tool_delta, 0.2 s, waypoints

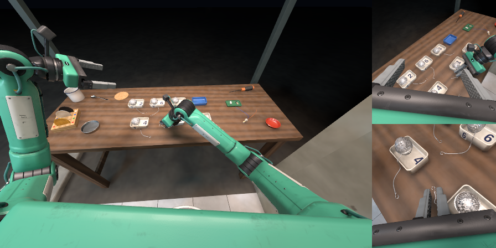R -128 510 467, -59 73 35, 51 0 86, 11. L -304 232 444, 60 49 64, 62 22 -75, 110. Camera 559, 0 75 66, 100 0 0

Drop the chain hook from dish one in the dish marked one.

R497497520500500500500 L500500500500500500500
